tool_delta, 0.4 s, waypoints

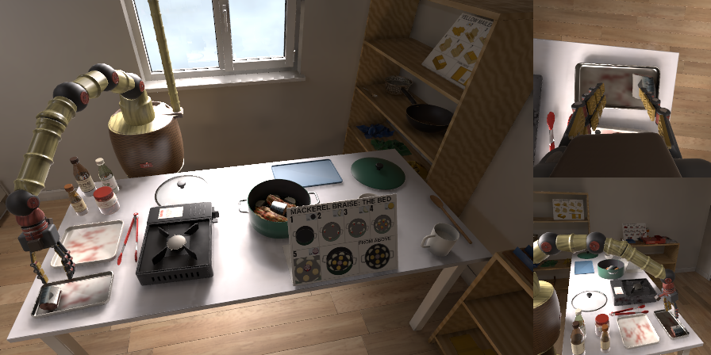R -723 900 584, 10 95 -28, -95 1 -32, 68. Base. Camera 1022, 0 63 77, 100 1 0

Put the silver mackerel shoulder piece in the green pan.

R503558518498501505500 B500499500
